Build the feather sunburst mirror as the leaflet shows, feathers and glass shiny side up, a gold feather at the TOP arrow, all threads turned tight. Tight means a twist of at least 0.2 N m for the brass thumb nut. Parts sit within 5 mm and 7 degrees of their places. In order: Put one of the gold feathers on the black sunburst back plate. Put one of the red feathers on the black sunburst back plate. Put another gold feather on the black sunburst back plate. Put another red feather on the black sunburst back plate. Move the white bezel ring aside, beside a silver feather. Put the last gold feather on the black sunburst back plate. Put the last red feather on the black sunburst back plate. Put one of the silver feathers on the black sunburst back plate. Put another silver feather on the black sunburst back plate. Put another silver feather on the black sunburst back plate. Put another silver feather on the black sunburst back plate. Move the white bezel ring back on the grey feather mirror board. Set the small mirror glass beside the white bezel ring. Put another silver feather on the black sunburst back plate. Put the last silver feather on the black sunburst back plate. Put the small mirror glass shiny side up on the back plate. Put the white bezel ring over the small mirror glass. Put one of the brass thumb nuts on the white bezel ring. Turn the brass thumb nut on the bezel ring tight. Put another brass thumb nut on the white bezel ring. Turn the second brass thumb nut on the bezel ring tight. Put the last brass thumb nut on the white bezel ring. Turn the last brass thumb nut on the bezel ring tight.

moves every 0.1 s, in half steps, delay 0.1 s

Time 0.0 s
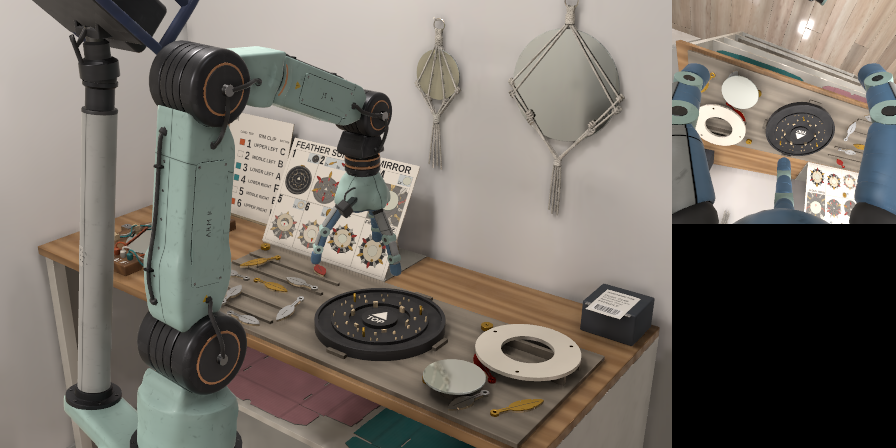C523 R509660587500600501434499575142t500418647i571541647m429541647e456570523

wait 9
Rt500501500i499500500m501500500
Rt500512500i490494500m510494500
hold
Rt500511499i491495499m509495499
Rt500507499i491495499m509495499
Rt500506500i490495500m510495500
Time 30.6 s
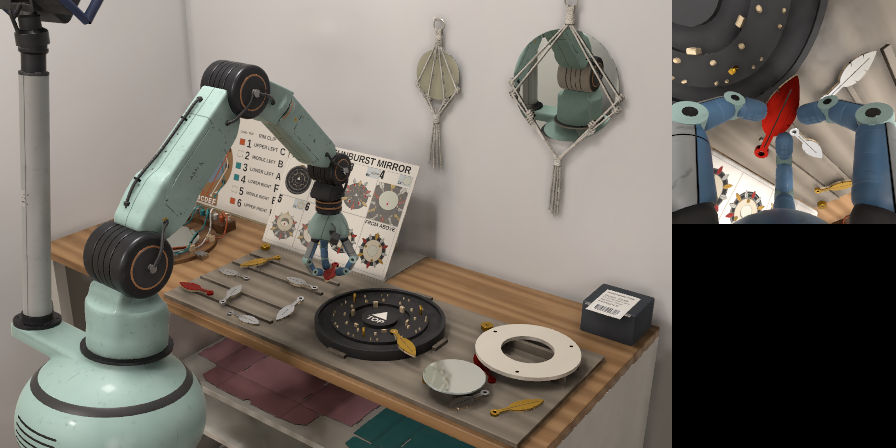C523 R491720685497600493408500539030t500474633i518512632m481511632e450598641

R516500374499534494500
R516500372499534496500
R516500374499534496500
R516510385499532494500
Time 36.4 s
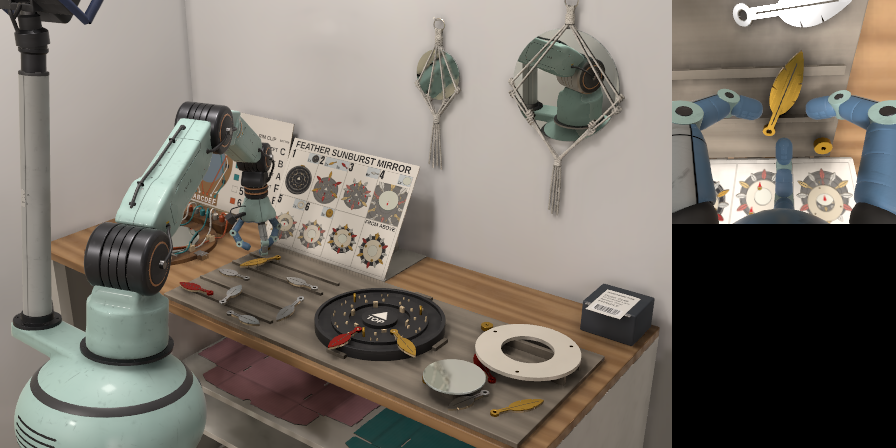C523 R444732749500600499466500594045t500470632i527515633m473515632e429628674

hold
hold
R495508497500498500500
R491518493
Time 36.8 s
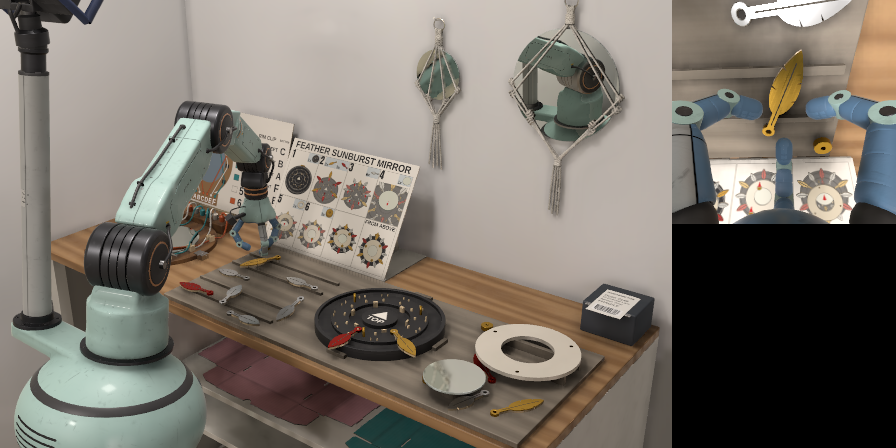C523 R444732749500600500466500594045t500470632i527515633m473515632e429628674

R491524493500498500500
R493526497
R496526499
R498520498
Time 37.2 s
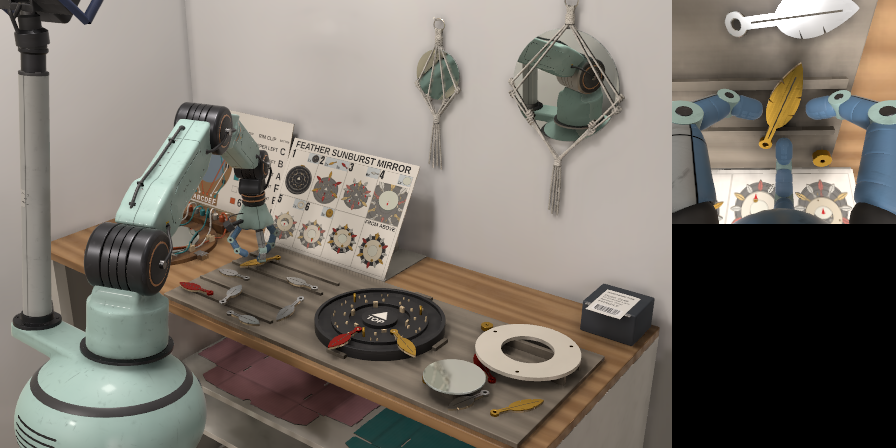C523 R442737748500600500465500594045t500470632i527515633m473515632e429630675

R500512500
hold
R500500500
hold
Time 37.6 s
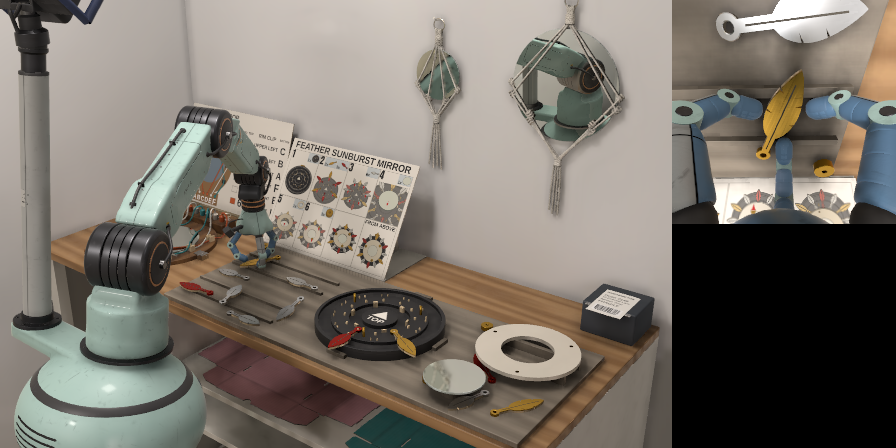C523 R442739748500600500465500594045t500470632i527515633m473515632e429631675

Rt500503500i496497500m504498500
hold
Rt500505500i495497500m504498500
Rt500505501i495498500m504497500
Ri495498500m504497500
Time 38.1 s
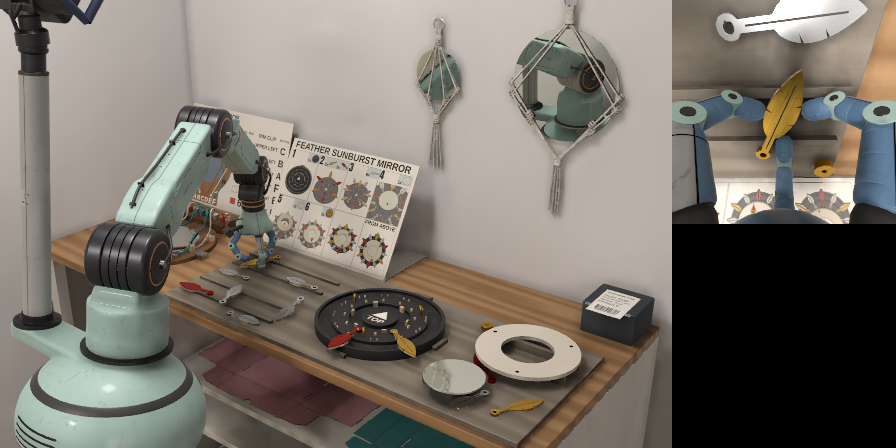C523 R442739748500600500465500594036t500474632i522513633m477513632e429631675

Rt500499500i498499500m504497500
Rt500500499i498498499m502499499
Rt500503498i496496497m505497497
Rt500506497i493495495m507496495
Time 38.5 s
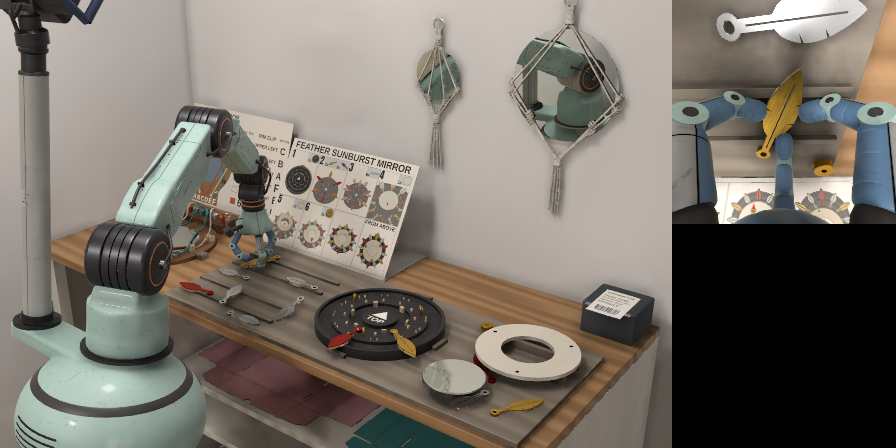C523 R442739748500600500465500594033t500474632i520512633m480512633e429631675

hold
Rt500508497i493494496m506494496
hold
Rt500507497i496493497
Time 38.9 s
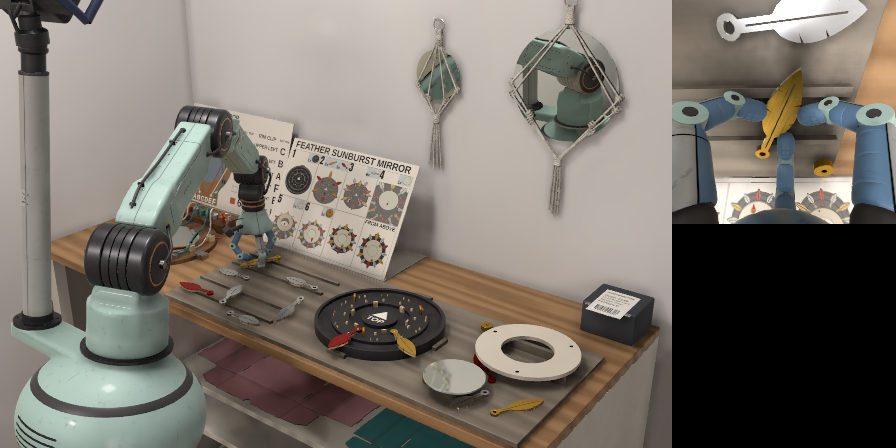C523 R442739748500600500465500594030t500474633i517513632m482513631e429631675

hold
hold
R500500500t500508496i497492497m503493497
hold
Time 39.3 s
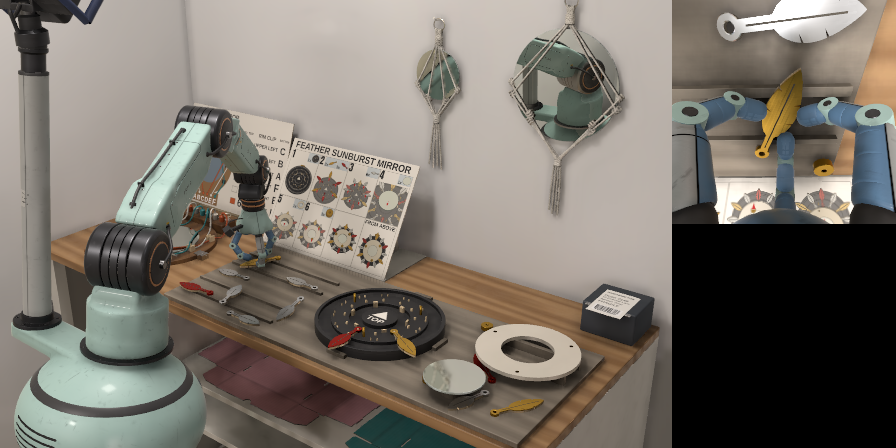C523 R442739748500600500465500594030t500474633i517512632m482512631e429631675

R500500500
R500496500i499492498
R500478500
R502456498
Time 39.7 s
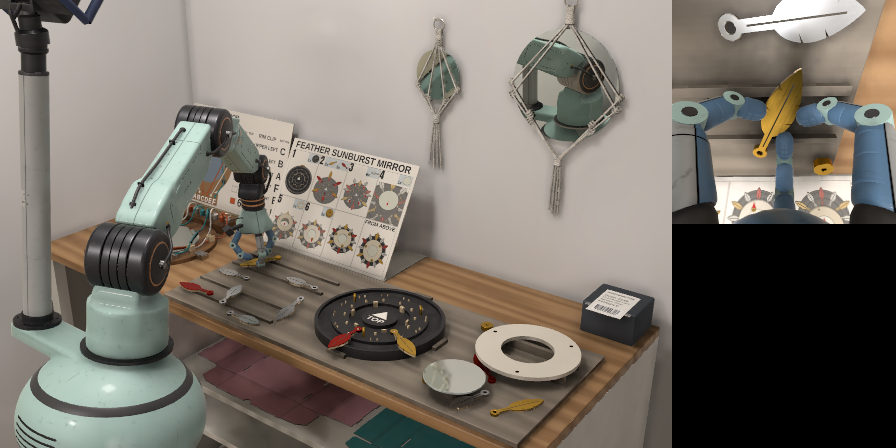C523 R442737748500600500465500594030t500473634i517512632m482511631e428629674

R506432489t500509495i499492498m502495498
R515418476500502500500
R533438447498512500500
R549466418498522502500
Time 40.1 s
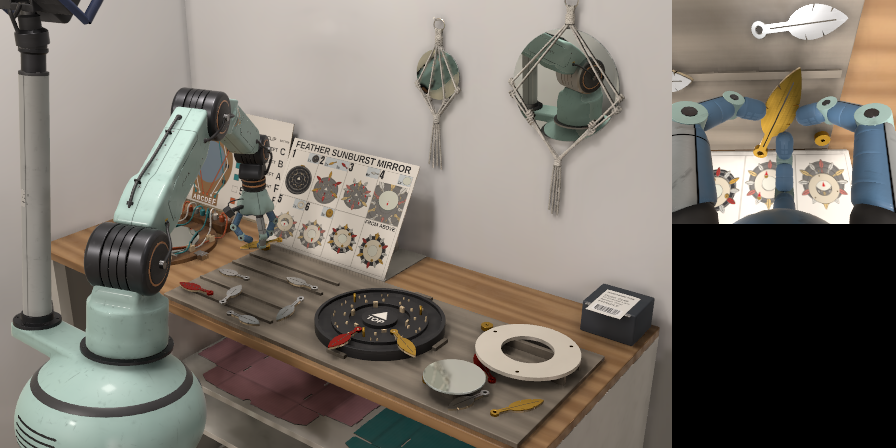C523 R446722742500600500469500595030t500473634i517512632m482511631e430616668

R557486405500526502500
R558494401498526500500i500492498m501494499
R558498399498526500500
R558500401498526502500
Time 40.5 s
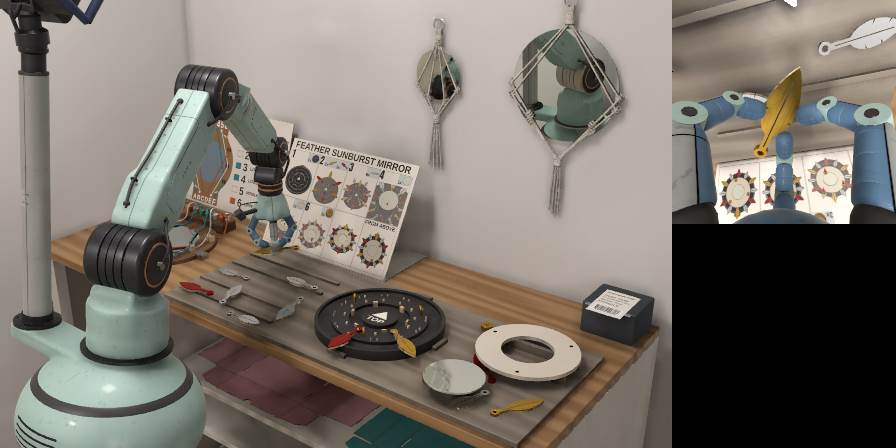C523 R459720720499600501488499599030t500473634i517511632m482511632e436603655

R559500403498524502500
R558500401498524500500
R558500399498526500500
R558500399498526500500
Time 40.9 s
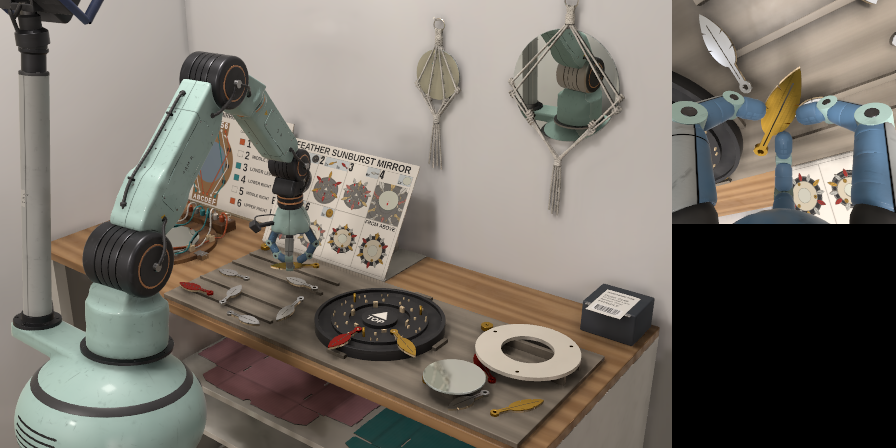C523 R472720698498600501508499600030t500473634i517511632m481510632e442596644

R559502403498526500500
R557506405498526500500
R547524418498520500500
R534542439498514500500t500510494i499493498
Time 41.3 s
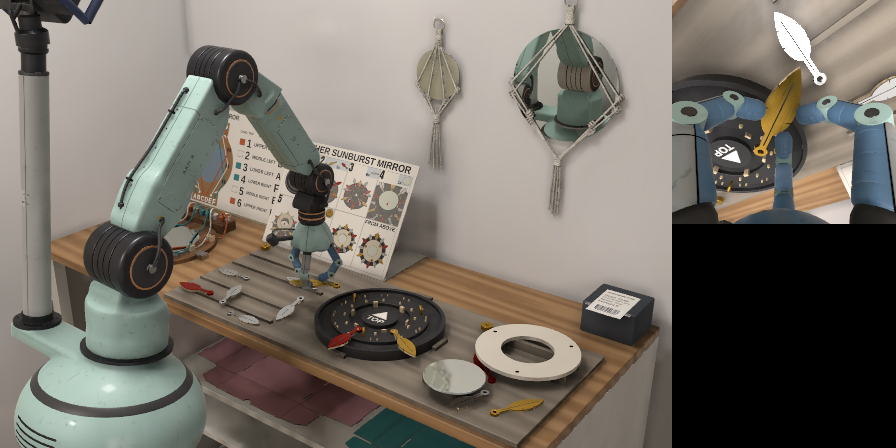C523 R484723678497600501526500597030t500473634i517511632m481510632e448593636

R519548467
R506540489
R500524498
hold
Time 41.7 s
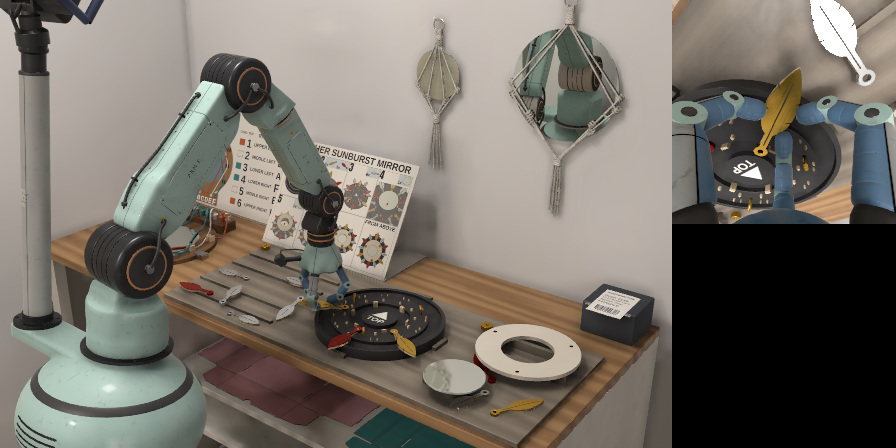C523 R486731673497600500528501596030t500473634i517511632m481510632e452597638

hold
hold
R499506504500500498500
R499512506
R501512504500500498500
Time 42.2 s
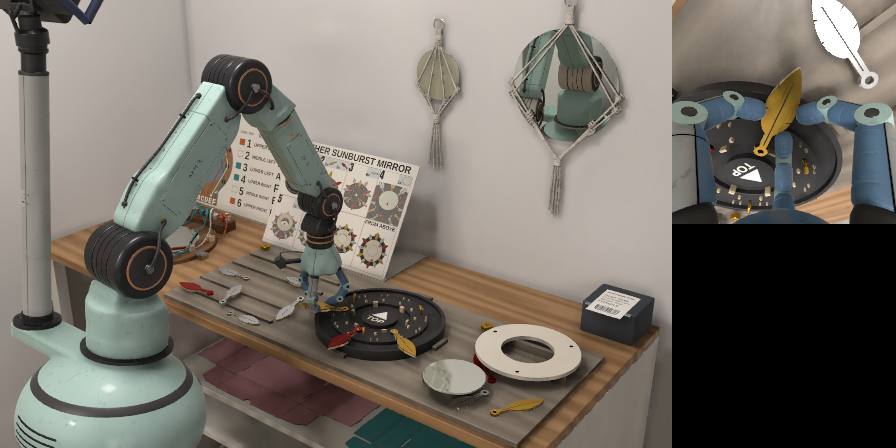C523 R486732674498600500528500596030t500473634i517511632m481510632e452598639

R502508502
R502506500
R502506500
hold
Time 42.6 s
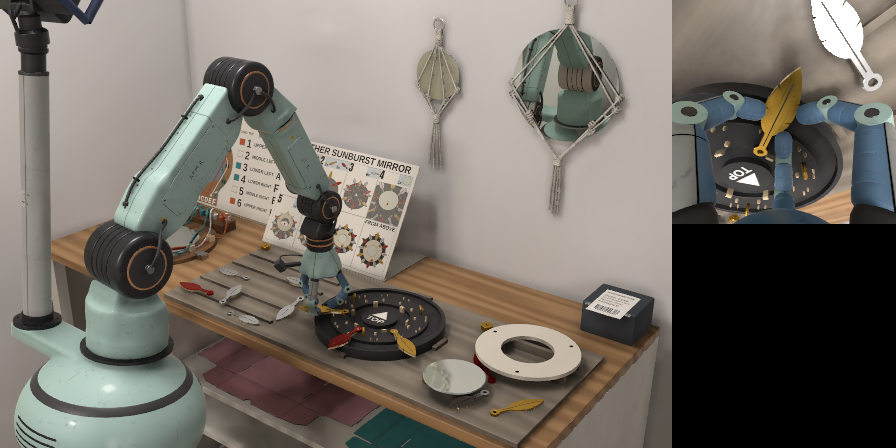C523 R487734674499600500528500596030t500473634i518511632m481510632e453599639

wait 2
Rt500505497i499496499m501497499
Rt500499500i499500500m501500500
Rt500498500i502501500m498501500
Rt500495500i504502500m496502500
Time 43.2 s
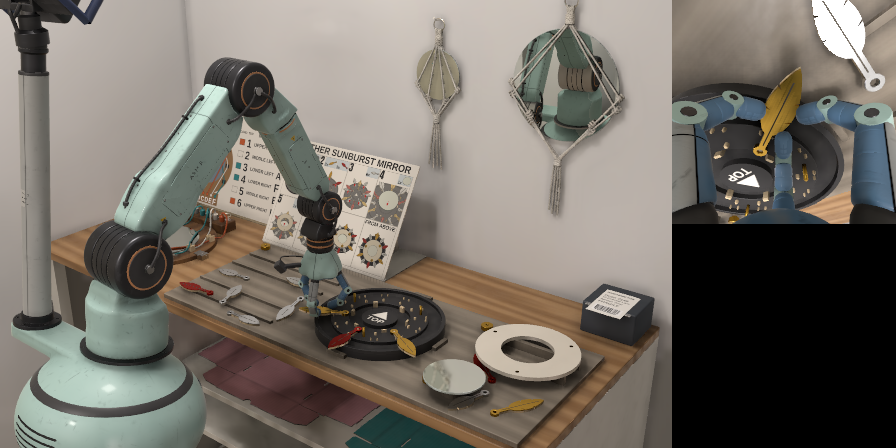C523 R487734674499600500528500596031t500472633i518511633m481510632e453599639

Ri507504500m494504500
Rt500499499i506503500
hold
Rt500502499
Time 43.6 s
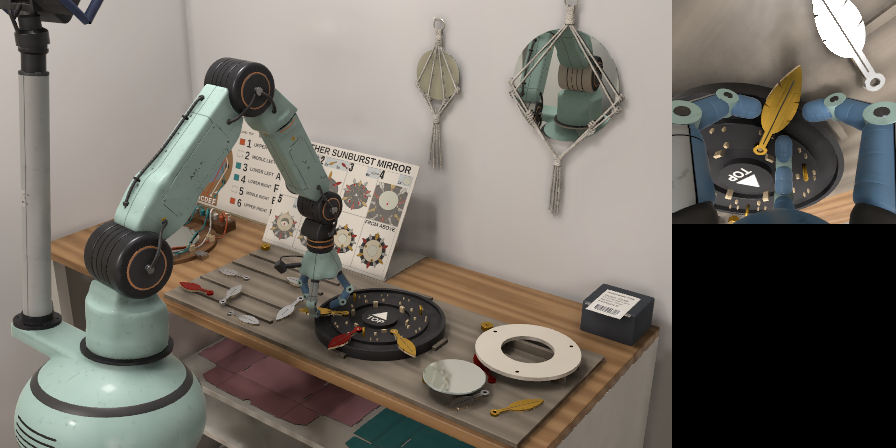C523 R487734674499600500528500596042t500469633i524515633m475514633e453599639

Ri501500500
Rt500501500
hold
R500488500t500499500i502500500m498501500
R498464500
R483444509500502500500
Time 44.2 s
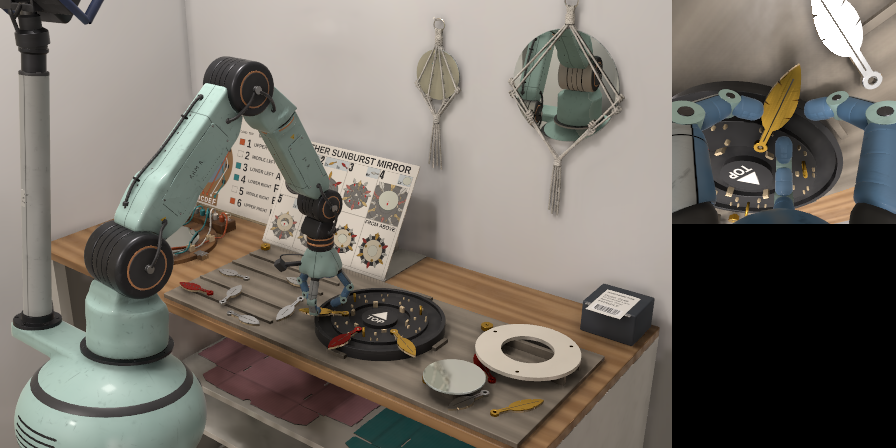C523 R487731674499600500528500596044t500470632i526515633m474515633e451597638

R455436523500506500500
R425448539500512500500
R402474551500516500500
R393494556500518500500
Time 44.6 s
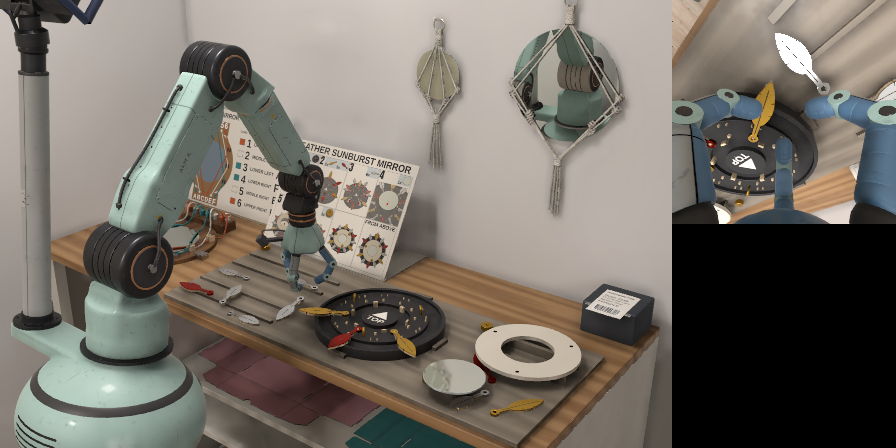C523 R471720682500600500536500593045t500469632i527515633m473515633e440590636

R391500556500518500500
R387502557500518502500
R387500557500518502500
R389500558500516500500
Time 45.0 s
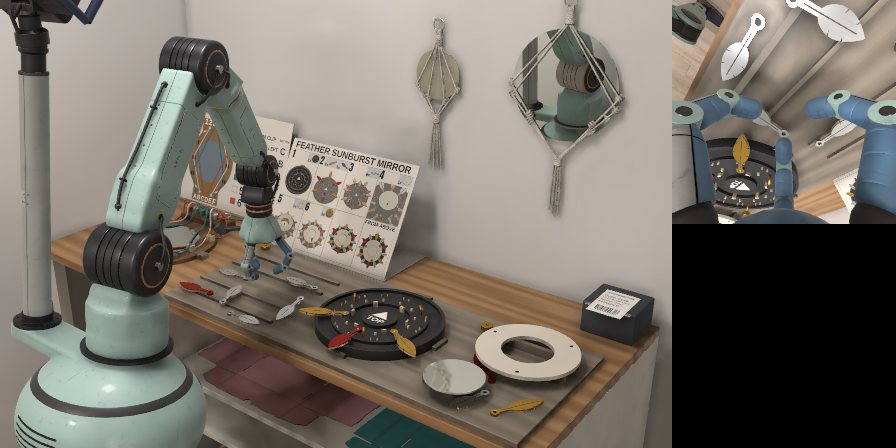C523 R446720694500600500549500587045t500469632i527515633m473515633e430589642

R389500558502516500500
R387502557502518502500
R387502557500518502500
R397514553500516502500
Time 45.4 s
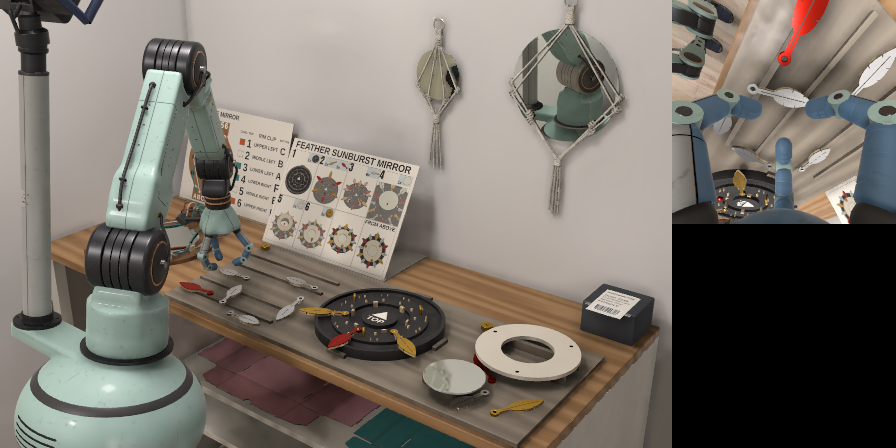C523 R421720707501600500560500580045t500469632i527515633m473515633e419592649

R416538545502514502500
R442552531502510502500
R474554514
R495538505
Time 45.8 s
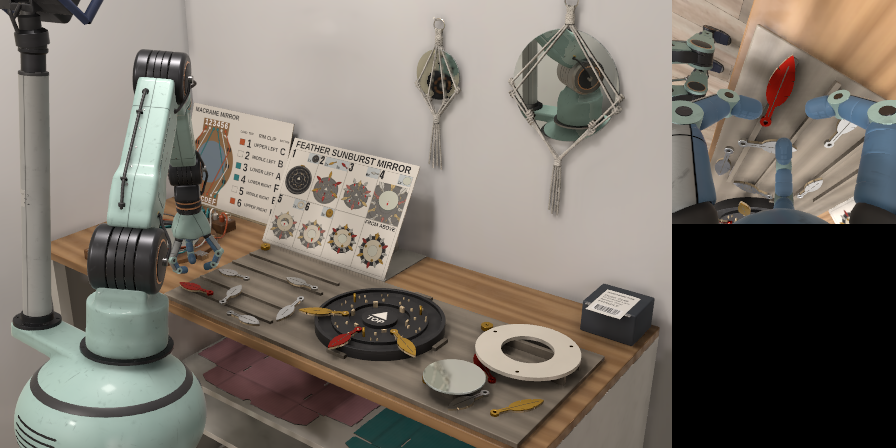C523 R408730714500600500566500575045t500469632i527515633m473515633e414600658

R500518500
hold
hold
hold
R500508498
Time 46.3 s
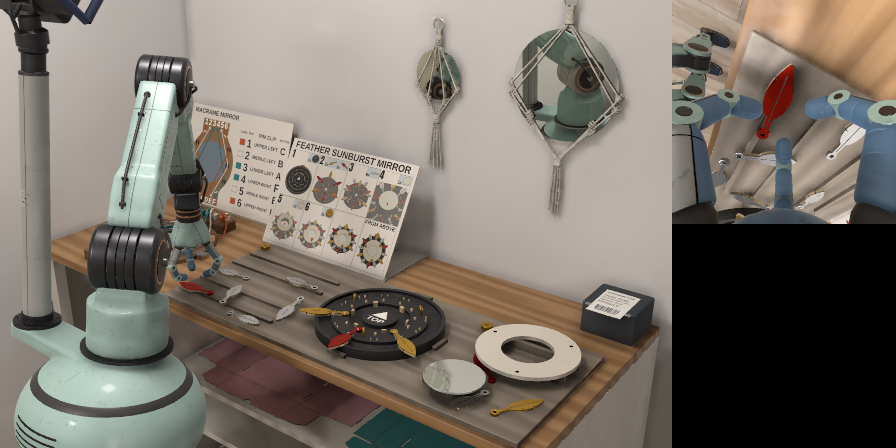C523 R408732714500600500566500576045t500469632i527515633m473515633e414601659

R497518496
R495524497498500500500
R496526499
R498524498
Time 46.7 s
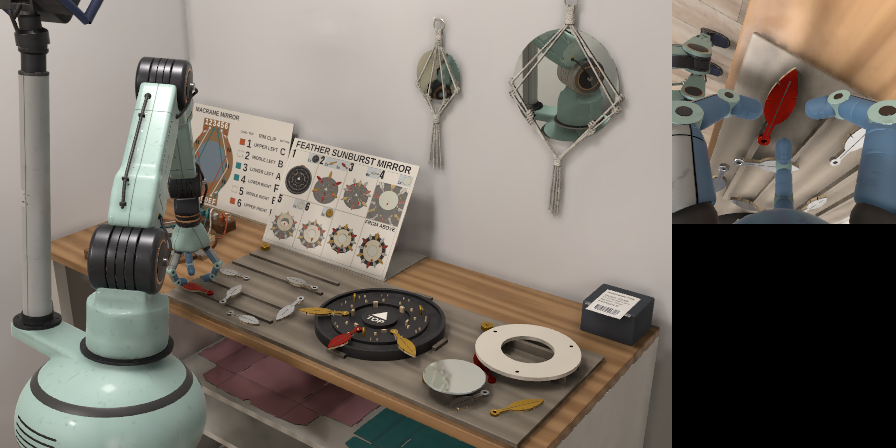C523 R407736713500600500566500575045t500469632i527515633m473515633e413604662

R500518498
R500508500
hold
hold
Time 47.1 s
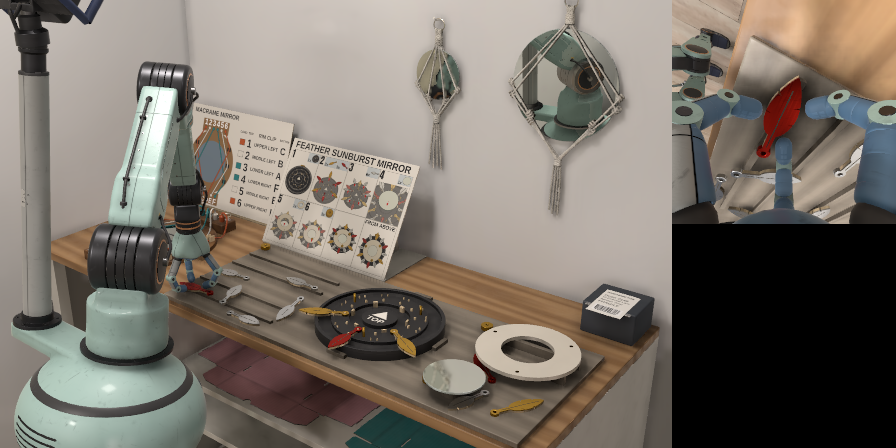C523 R407739713500600500566500576045t500469632i527515633m473515633e413605663

Rt500503500i495498500m504498500
hold
Rm504498500
Rt500505500i496497500m504498500
Rt500505500i496497500m504498500
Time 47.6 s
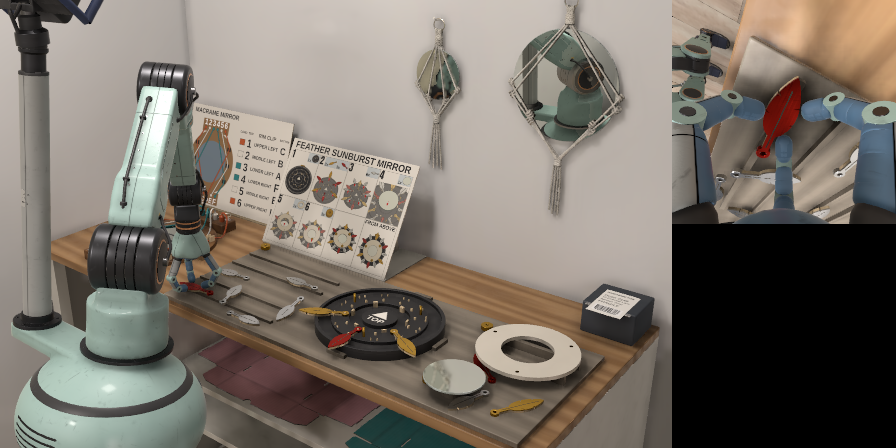C523 R407739713500600500566500576037t500472632i522513633m477513633e413605663

Ri496497500m504498500
Rt500499500i499500500m501500500
R500502500t500501499i496498498m503498498
Rt500504498i493496496m506496496
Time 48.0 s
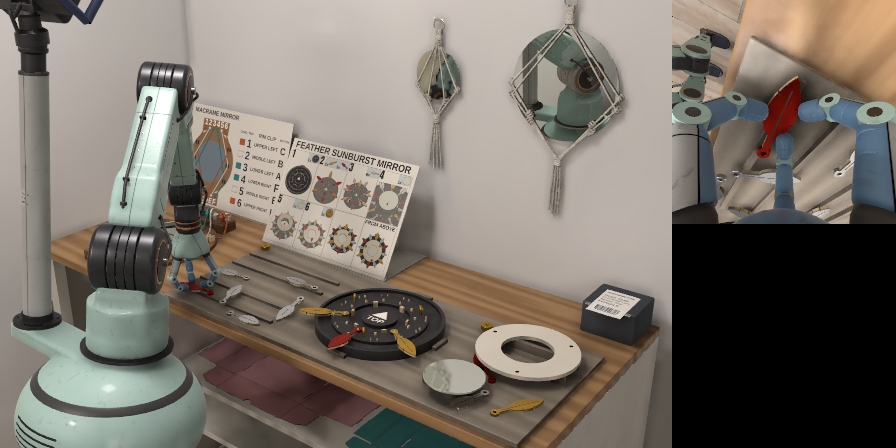C523 R407739713500600500566500576032t500475633i520512633m479513633e413605663

Rt500506497i492495495m508495495
Rm507495496
Ri494494495m506494496
Rm504494497
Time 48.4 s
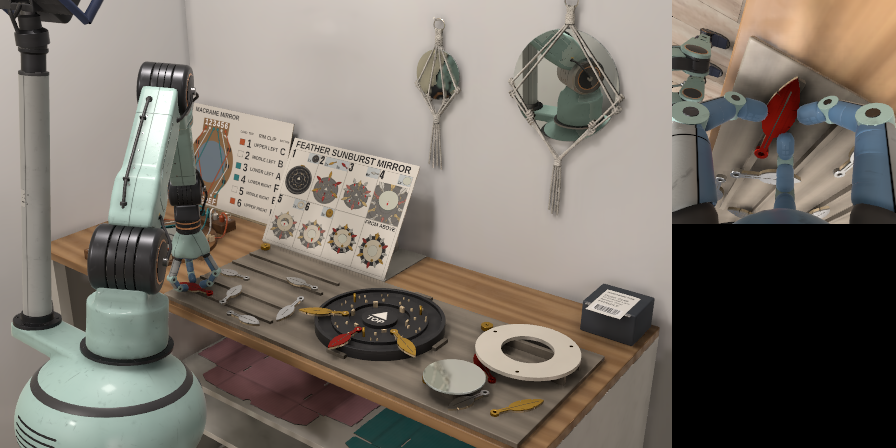C523 R407739713500600500566500576030t500474633i517512632m482513632e413605663

Ri497494497
hold
Ri498494498m503494497
R500500500
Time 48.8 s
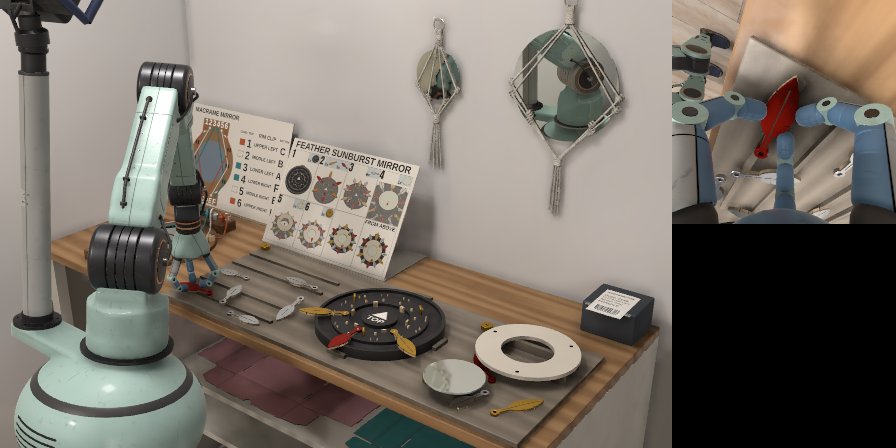C523 R407739713500600500566500576029t500474633i516512631m482512632e413605663

hold
R500498500t500507495i499493498
R500494500
R500474500m502494498
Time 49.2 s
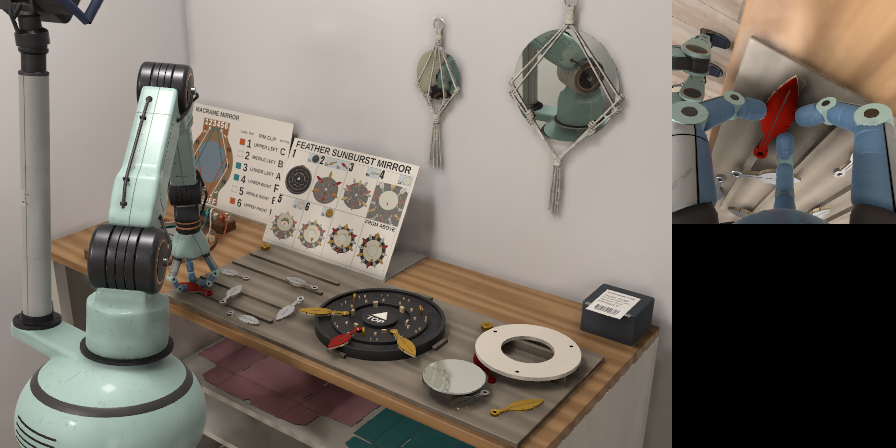C523 R407739713500600500566500576029t500473633i516511631m482511631e413605663

R504452499
R517428493
R533416487500504500500i500494499m501494498
R550440481500524500500
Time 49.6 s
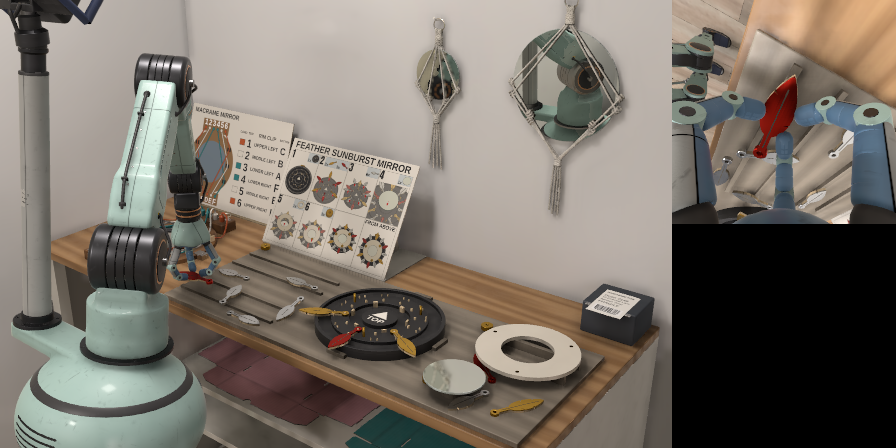C523 R410726712500600500566500575029t500472633i516510631m482511631e415596654

R567472474500546500500
R590492469500560498500
R607500460500562498500
R615500457502564498500
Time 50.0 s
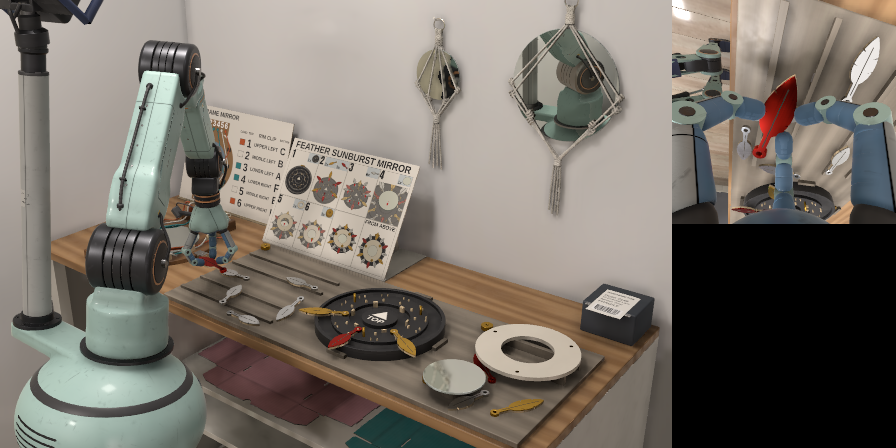C523 R427720706500600500588500547030t500472633i517510631m482510631e423592648

R615500455502564498500
R617500457502562498500
R615500457502562498500
R617500457502564500500
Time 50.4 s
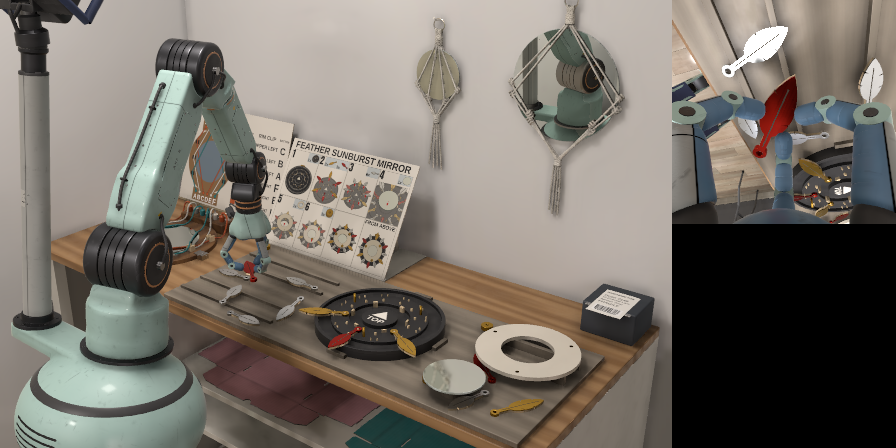C523 R453720696501600502600499501030t500472633i517510632m482510631e434591642

R617500457502564500500
R615500457502562498500t500509495i500495499m501495499
R615500457502562498500
R617500457502564498500
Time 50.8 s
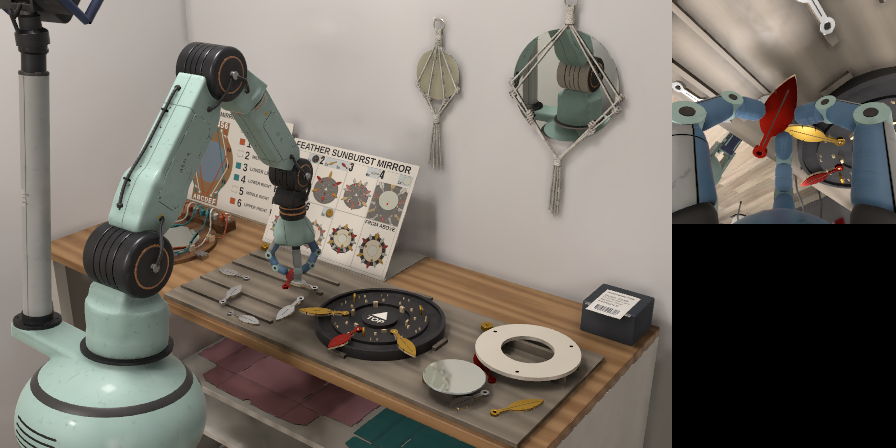C523 R478720687501600503589500454030t500472633i517510632m481510632e445593638

R615500457500562500500
R615500457502562500500
R617502457502562500500
R617500457502562498500
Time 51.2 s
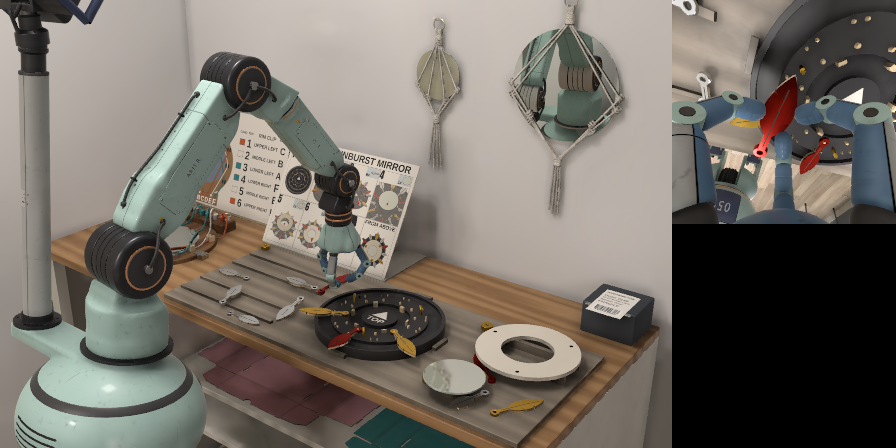C523 R504720677502600504557502418030t500472633i517510632m481510632e457598634

R615500459502562498500
R615500457504562499500
R613502457504562499500
R602502463502564500500
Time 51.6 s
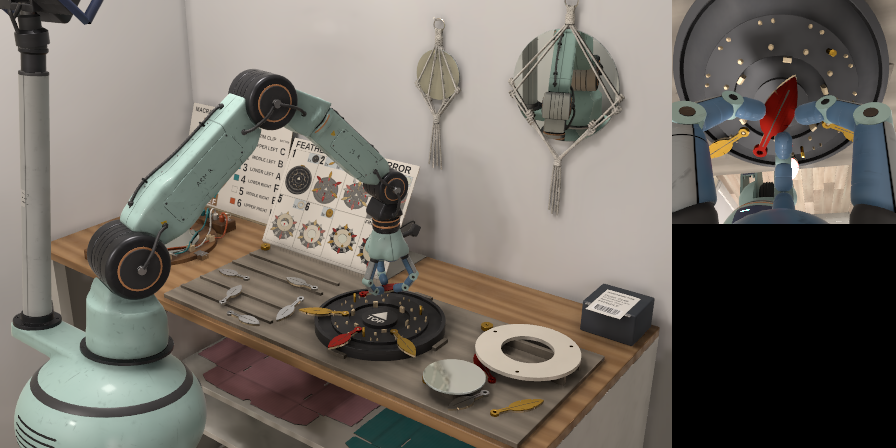C523 R530720668503600505512504401030t500472633i517510632m481510632e469607630

R586506469502560500500
R575522475502544500500
R562540479502524500500
R539548488
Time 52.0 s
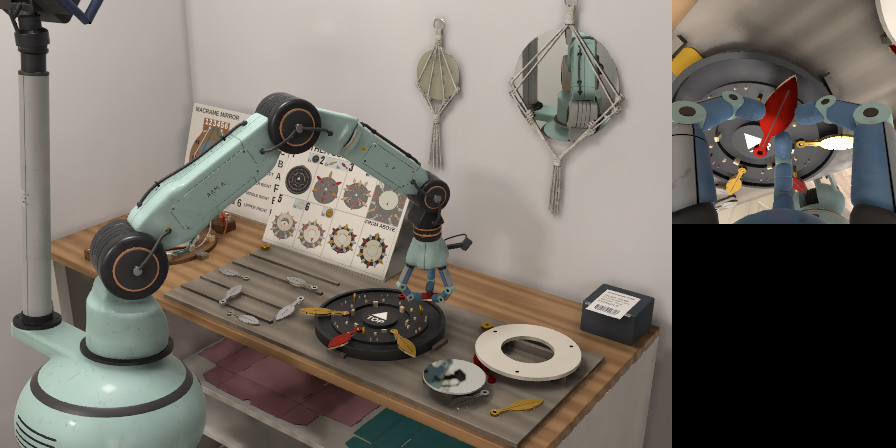C523 R549724661503600505474505404030t500472633i517510632m481510632e479618628

R516544498500502498500
R502526502
hold
hold
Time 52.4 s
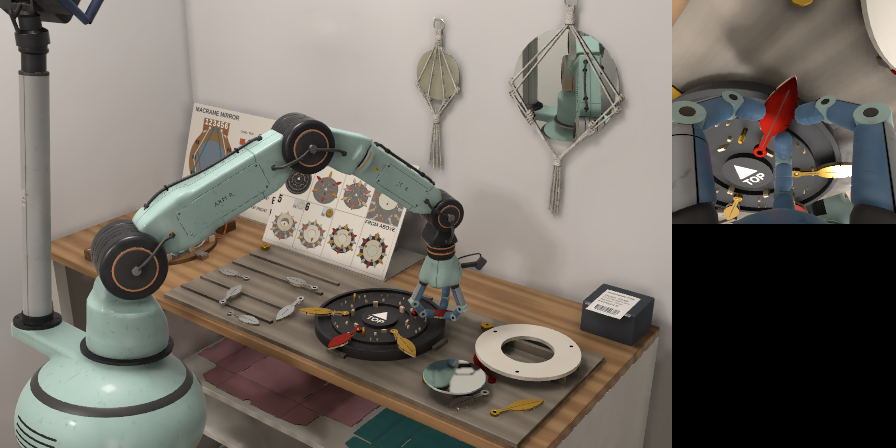C523 R552731660504600505471505404030t500472633i517510632m481510632e482623628

hold
R503506504496500501500
R505512503494500501500
R502514502494498501500
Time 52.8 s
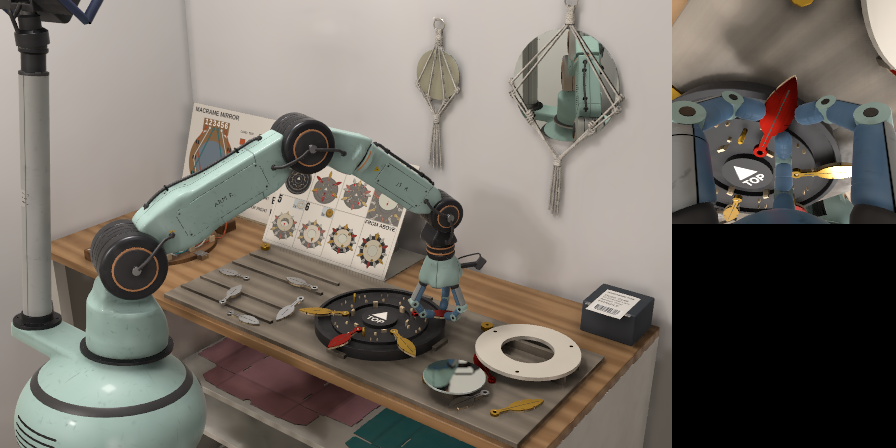C523 R553732661504600503472504404030t500472633i517510632m481510632e482625629

R498510500
R496506501500500500500
R496506501
hold
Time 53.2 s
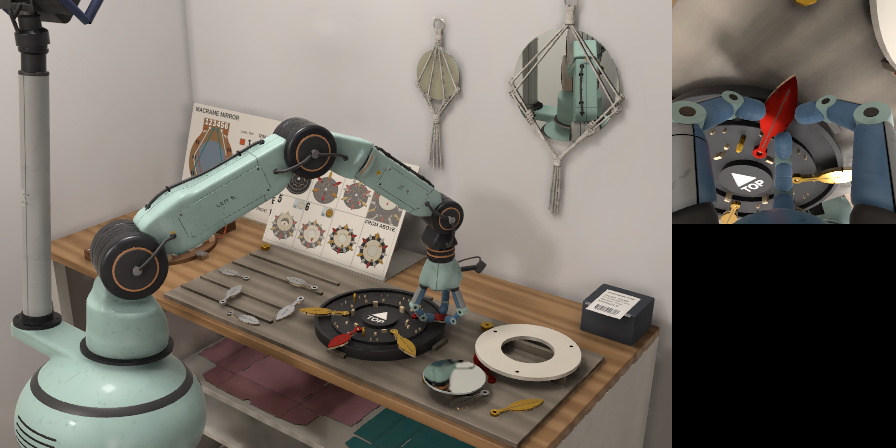C523 R552734661503600501472502404030t500473633i518510632m481510632e482626629

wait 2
Rt500505498i500497499m501497499
Rt500501500i499500500m501500500
Rt500498500i502501500m498501500
Rt500495500i504502500m496502500
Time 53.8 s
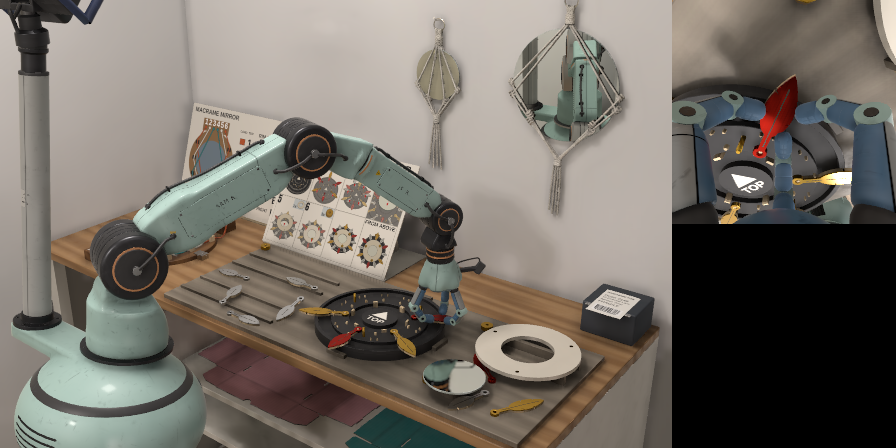C523 R552734661503600501472502404031t500472633i518510632m481510632e482626629

Rt500494500i505503500m495503500
Rt500499500i506503500m495503500
Rt500502500
Ri503502500
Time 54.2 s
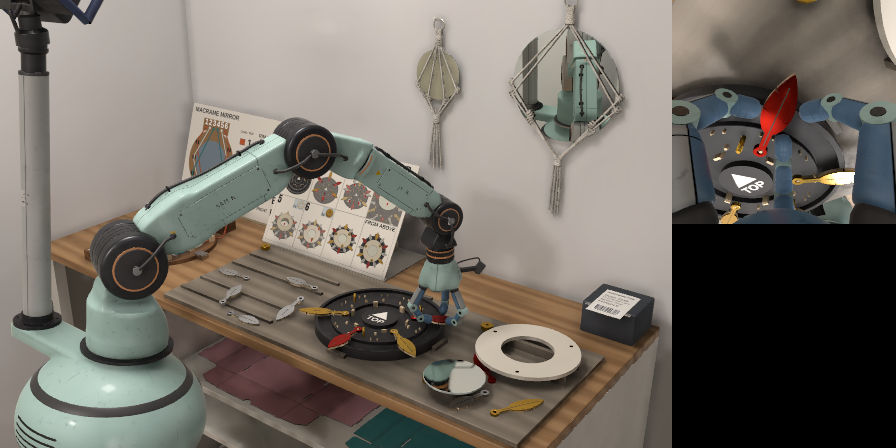C523 R552734661503600501472502404041t500468633i523513632m476513632e482626629

hold
Rt500501500m500501500
hold
R500490500500500502500
R500472500
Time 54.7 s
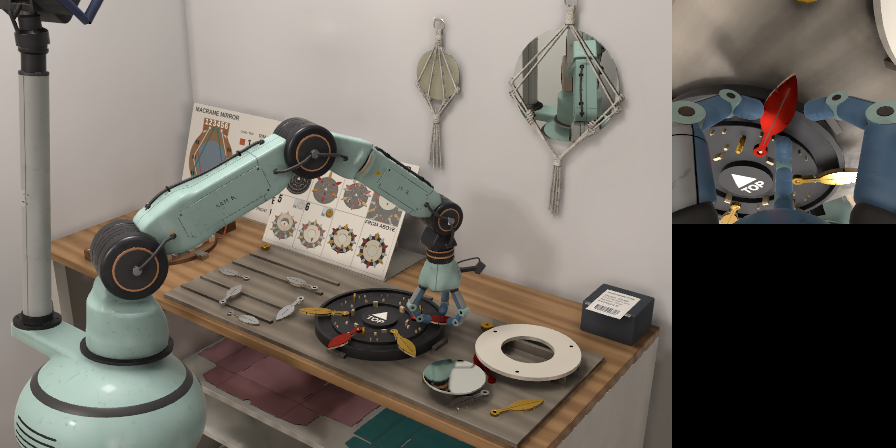C523 R552734661503600501472502404042t500471633i525515633m475514632e482626629

R500452500498500502500
R498436498499500504500
R498438498499500504500
R500450498
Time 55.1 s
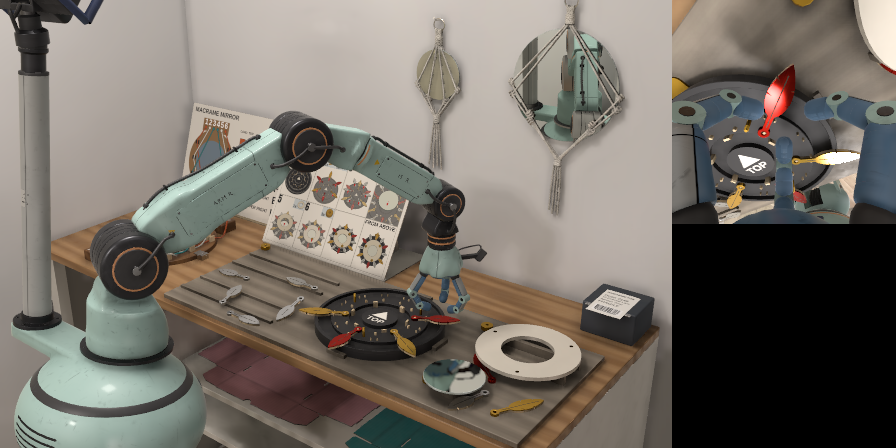C523 R552723661501600501472501404042t500471633i525515633m475515632e480620628

R500470500498500502500
R500486500
hold
hold
